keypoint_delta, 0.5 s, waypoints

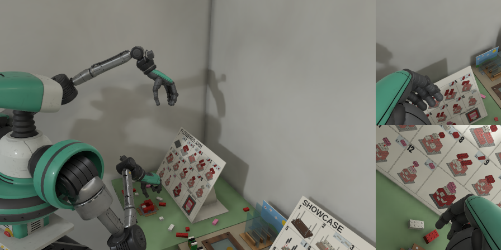R -133 809 1135, 8 99 7, 87 -10 49, 25, tips 15 19 124, 16 75 126, 6 44 74, -10 40 65, -21 39 58. L -79 379 1146, 5 94 -35, -91 -10 -40, 45, tips 15 -17 124, 21 -77 125, 4 -77 125, -13 -77 122, -28 -80 109. Base. Camera 878, 1 38 92, 100 -3 0

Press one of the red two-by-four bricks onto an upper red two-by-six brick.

R499516503496500497504499502t500500500i500500500m500500500r500500501l500500502 L500500500496500498504501502t500500500i500500500m500500500l500500500 B500500500
